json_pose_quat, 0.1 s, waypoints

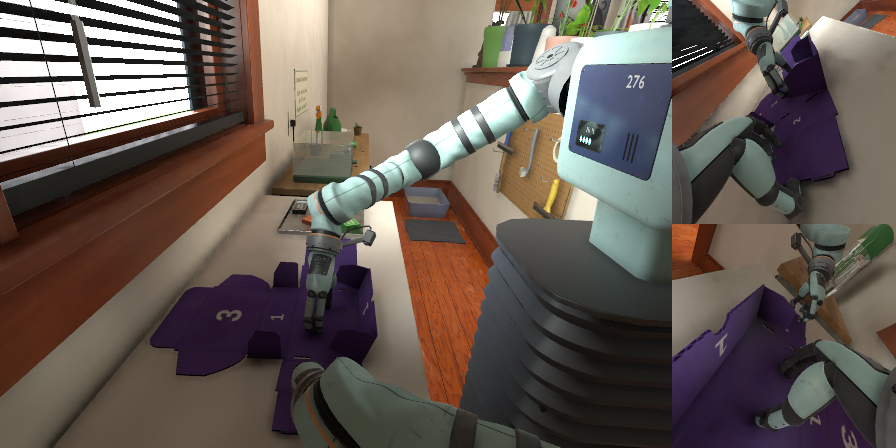R 489 14 14, 0 1 -100, 19 98 1, 53, tips 13 1 104, 18 66 104, 4 67 104. L 482 205 6, 9 -17 -98, -46 86 -20, 28, tips 10 -10 91, 13 -65 92, 5 -37 63. Base. Camera 433 537 424, 6 -92 -40, -100 -8 2
{"right": {"position": [0.489, 0.014, 0.014], "rotation": [0.001, -0.094, -0.996, -0.003], "gripper": 0.053, "thumb": [0.013, 0.001, 0.104], "index": [0.018, 0.066, 0.104], "middle": [0.004, 0.067, 0.104]}, "left": {"position": [0.482, 0.205, 0.006], "rotation": [0.025, -0.242, 0.965, -0.095], "gripper": 0.028, "thumb": [0.010, -0.010, 0.091], "index": [0.013, -0.065, 0.092], "middle": [0.005, -0.037, 0.063]}, "base": [0.000, 0.000, 0.000]}

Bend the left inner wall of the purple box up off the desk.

{"right": {"position": [0.487, 0.012, -0.001], "rotation": [0.002, -0.095, -0.995, -0.001], "gripper": 0.051, "thumb": [0.013, 0.007, 0.105], "index": [0.018, 0.071, 0.106], "middle": [0.004, 0.071, 0.105]}, "left": {"position": [0.484, 0.186, 0.033], "rotation": [0.026, -0.242, 0.965, -0.098], "gripper": 0.014, "thumb": [0.016, -0.014, 0.090]}, "base": [0.000, 0.000, 0.001]}
